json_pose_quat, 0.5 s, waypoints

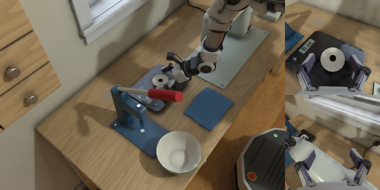R 636 -115 308, 67 47 -57, 59 -80 3, 96. L 671 279 39, 71 36 -60, 46 -89 0, 96. Camera 233 822 818, 45 -44 -78, -76 -64 -8
{"right": {"position": [0.636, -0.115, 0.308], "rotation": [0.130, -0.840, -0.284, -0.444], "gripper": 0.096}, "left": {"position": [0.671, 0.279, 0.039], "rotation": [0.104, -0.870, -0.210, -0.435], "gripper": 0.096}}

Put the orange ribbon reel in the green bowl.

{"right": {"position": [0.636, -0.114, 0.308], "rotation": [0.130, -0.839, -0.284, -0.445]}, "left": {"position": [0.670, 0.279, 0.040], "gripper": 0.031}}
